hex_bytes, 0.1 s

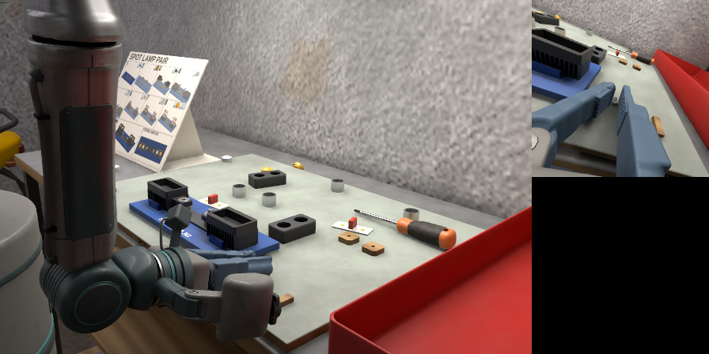R -7 330 624, 74 24 63, 66 -8 -75, 10. Base. Camera 362, 0 30 95, 100 0 0

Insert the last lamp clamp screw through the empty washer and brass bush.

8047FC805800800800EBB800800800
